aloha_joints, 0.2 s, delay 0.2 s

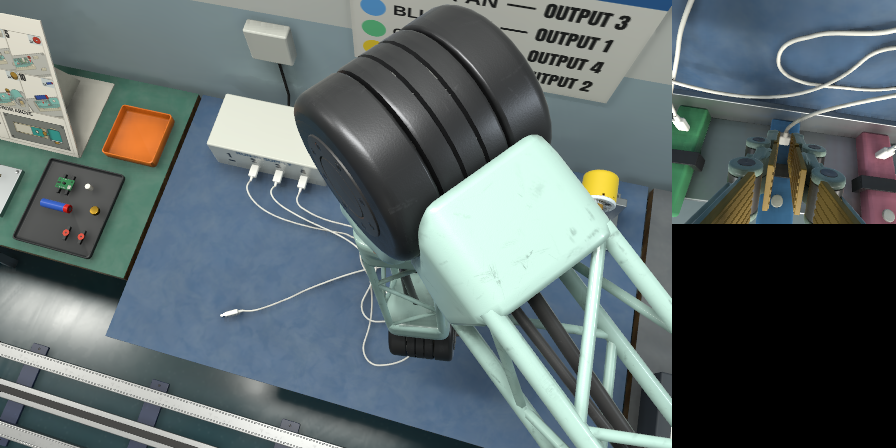R joints 43 72 120 44 -59 10, 444 -658 63, -4 -78 -62, 100 -5 0, 11. Torso joints 352. Base. Camera 480 -255 1060, 15 -31 -94, -97 -21 -9
[0.746, 1.249, 2.094, 0.769, -1.035, 0.179, 0.07, 0.352, 0.000, 0.000, 0.000]

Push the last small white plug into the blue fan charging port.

[0.752, 1.252, 2.084, 0.770, -1.040, 0.170, 0.04, 0.352, 0.000, 0.000, 0.000]
